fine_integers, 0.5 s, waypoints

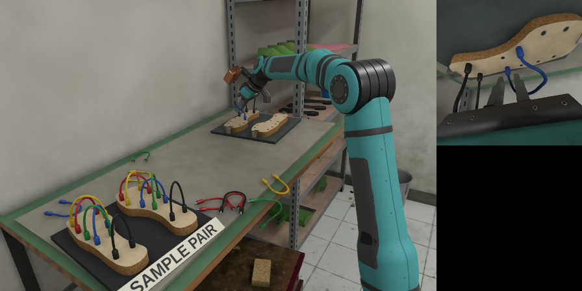R 785 -467 77, 58 1 -81, -2 100 -1, 22. Camera 47 670 490, 56 -73 -39, -81 -58 -6
78478,-46652,7707,-241,25186,-3,2160

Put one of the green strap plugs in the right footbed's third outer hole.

74812,-45721,11715,-237,25233,12,2160
